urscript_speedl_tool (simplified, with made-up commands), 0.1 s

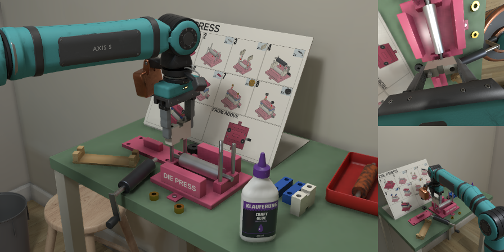R -28 457 1013, 0 100 0, -65 0 -76, 68. Camera 578, 0 41 91, 100 1 0

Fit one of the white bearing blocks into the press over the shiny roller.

speedl(in_tool([0.000, -0.003, 0.023, 0.00, 0.00, 0.00]), a=5)
rq_move(119)
